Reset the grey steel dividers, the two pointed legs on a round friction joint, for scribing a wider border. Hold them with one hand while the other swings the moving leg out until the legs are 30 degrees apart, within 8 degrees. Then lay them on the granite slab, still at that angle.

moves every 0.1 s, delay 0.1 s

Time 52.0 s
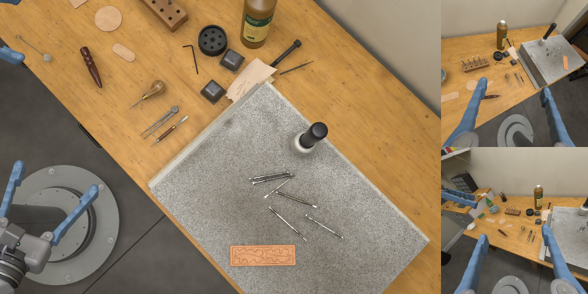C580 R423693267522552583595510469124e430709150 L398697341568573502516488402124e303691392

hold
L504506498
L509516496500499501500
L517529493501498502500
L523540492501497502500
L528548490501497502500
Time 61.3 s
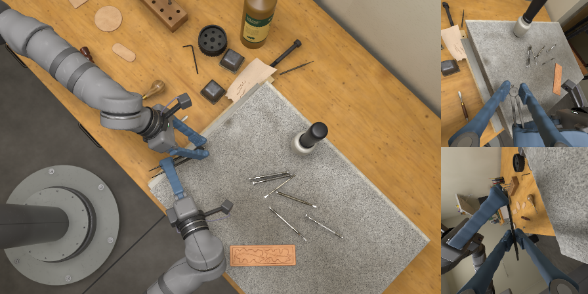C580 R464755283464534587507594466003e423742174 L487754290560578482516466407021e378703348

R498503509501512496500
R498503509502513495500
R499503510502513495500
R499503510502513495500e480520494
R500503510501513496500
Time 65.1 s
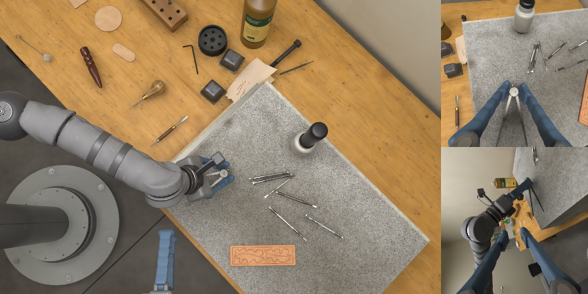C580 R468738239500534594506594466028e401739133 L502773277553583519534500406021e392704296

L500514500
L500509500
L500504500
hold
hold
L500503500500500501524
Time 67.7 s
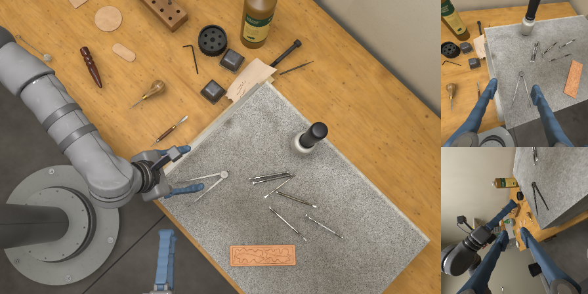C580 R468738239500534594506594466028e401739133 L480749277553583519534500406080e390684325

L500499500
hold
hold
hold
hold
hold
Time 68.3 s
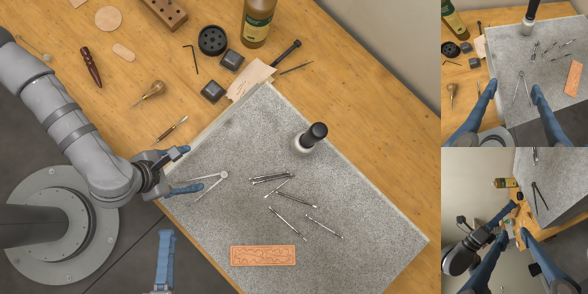C580 R468738239500534594506594466028e401739133 L480749277553583519534500406080e390684325

hold
hold
hold
hold
hold
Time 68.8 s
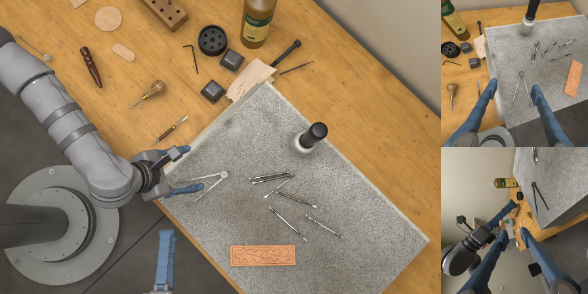C580 R468738239500534594506594466028e401739133 L481749277553583519534500406080e390684325

done
